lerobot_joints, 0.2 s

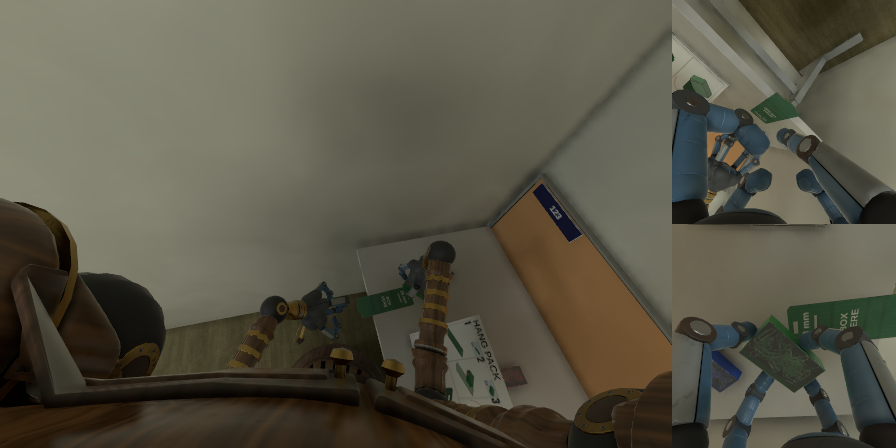R joints 46 -8 -41 99 -6 -92 -69, 490 -232 82, 0 0 -100, 44 90 0, 90, tips 0 -60 179, 40 0 178, 0 49 179, -32 0 174. L joints -11 -35 2 110 47 -55 -76, 330 47 100, 30 -64 -70, -31 63 -71, 14, tips 0 0 179, 34 0 132, 0 -34 132, -34 0 132. Torso joints 690. Base. Camera 100 14 1088, 51 10 -85, 20 -98 0
{"right_j1.pos": 45.9, "right_j2.pos": -8.3, "right_j3.pos": -41.2, "right_j4.pos": 98.7, "right_j5.pos": -5.6, "right_j6.pos": -92.5, "right_j7.pos": -68.9, "right_grip.pos": 46, "right_thumb_x.pos": 0.0, "right_thumb_y.pos": -60.3, "right_thumb_z.pos": 178.8, "right_index_x.pos": 40.4, "right_index_y.pos": -0.3, "right_index_z.pos": 177.8, "right_middle_x.pos": 0.2, "right_middle_y.pos": 49.4, "right_middle_z.pos": 179.1, "right_ring_x.pos": -31.6, "right_ring_y.pos": 0.3, "right_ring_z.pos": 174.4, "left_j1.pos": -11.0, "left_j2.pos": -35.4, "left_j3.pos": 2.4, "left_j4.pos": 110.2, "left_j5.pos": 47.2, "left_j6.pos": -55.5, "left_j7.pos": -76.1, "left_grip.pos": 7, "left_thumb_x.pos": 0.0, "left_thumb_y.pos": -0.2, "left_thumb_z.pos": 178.5, "left_index_x.pos": 34.4, "left_index_y.pos": 0.1, "left_index_z.pos": 131.9, "left_middle_x.pos": 0.3, "left_middle_y.pos": -33.8, "left_middle_z.pos": 132.2, "left_ring_x.pos": -34.5, "left_ring_y.pos": -0.1, "left_ring_z.pos": 132.0, "t1.pos": 690.4, "forward.pos": 0.0, "left.pos": 0.0, "turn_left.pos": 0.0}

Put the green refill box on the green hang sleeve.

{"right_j1.pos": 45.6, "right_j2.pos": -12.6, "right_j3.pos": -43.9, "right_j4.pos": 100.1, "right_j5.pos": -8.9, "right_j6.pos": -91.0, "right_j7.pos": -50.2, "right_grip.pos": 39, "right_thumb_x.pos": 0.0, "right_thumb_y.pos": -46.1, "right_thumb_z.pos": 175.4, "right_index_x.pos": 30.0, "right_index_y.pos": -0.2, "right_index_z.pos": 174.4, "right_middle_x.pos": 3.9, "right_middle_y.pos": 28.4, "right_middle_z.pos": 172.9, "right_ring_x.pos": -29.0, "right_ring_y.pos": 0.1, "right_ring_z.pos": 173.3, "left_j1.pos": -11.0, "left_j2.pos": -35.4, "left_j3.pos": 2.4, "left_j4.pos": 110.2, "left_j5.pos": 47.2, "left_j6.pos": -55.5, "left_j7.pos": -76.1, "left_grip.pos": 7, "left_thumb_x.pos": 0.0, "left_thumb_y.pos": -0.2, "left_thumb_z.pos": 178.5, "left_index_x.pos": 34.1, "left_index_y.pos": -0.1, "left_index_z.pos": 132.4, "left_middle_x.pos": 0.3, "left_middle_y.pos": -33.9, "left_middle_z.pos": 132.1, "left_ring_x.pos": -33.9, "left_ring_y.pos": -0.1, "left_ring_z.pos": 131.6, "t1.pos": 690.4, "forward.pos": 0.0, "left.pos": 0.0, "turn_left.pos": 0.0}
